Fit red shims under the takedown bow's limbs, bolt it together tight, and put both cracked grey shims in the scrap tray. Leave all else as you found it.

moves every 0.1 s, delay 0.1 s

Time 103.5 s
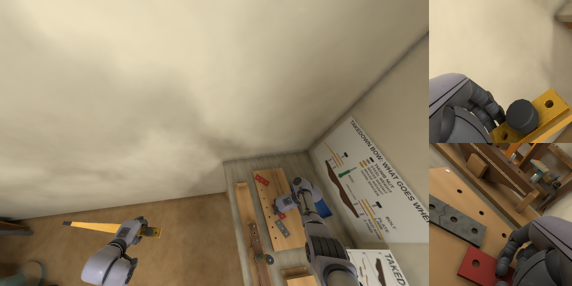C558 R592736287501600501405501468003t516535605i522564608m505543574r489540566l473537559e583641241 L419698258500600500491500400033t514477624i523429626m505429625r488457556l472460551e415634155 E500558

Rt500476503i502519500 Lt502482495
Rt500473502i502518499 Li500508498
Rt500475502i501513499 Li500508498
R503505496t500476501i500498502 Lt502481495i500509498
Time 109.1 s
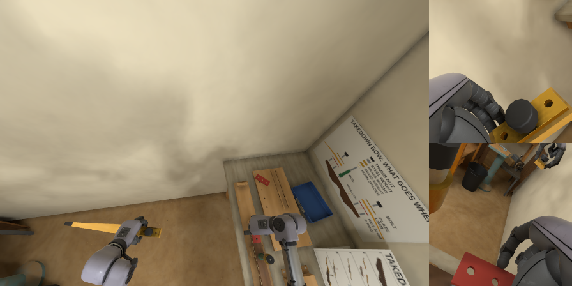C558 R547713259500600500400500501018t516523609i523568609m505544564r488542557l472539553e563653184 L419698258500600500491500400033t515477624i523429626m505429625r488457556l472460551e415634155 E500558

R500500500t501501499i500497499m500500502r500499501l500500501 Li500509498
Rr500499502 Li500509498
Rt500501500m500500502r500499502l500500502 Lt502480495i500510498
Lt502479494i500510498m500511496
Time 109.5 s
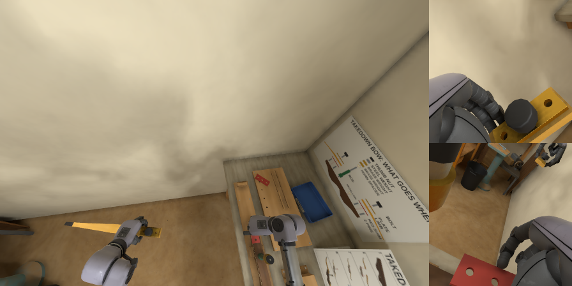C558 R547713259500600500400500502018t516523608i523568610m505544567r488541559l473539554e562653184 L419698258500600500491500400033t515477624i523429625m505429625r488457556l472460551e415634155 E500558

R503502500 Li500510498
R508506499500499500500 Li500510498
R509509499
R506509499500499500500
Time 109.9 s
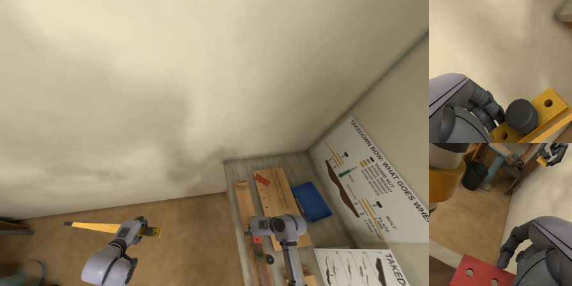C558 R550715259500600500400500501018t516523609i523567609m505544567r488541560l473539555e565652184 L419698258500600500491500400033t515476624i523429625m505429625r488457556l472460551e415634155 E500558

R502509500
R500508500
R499508500
R500508500
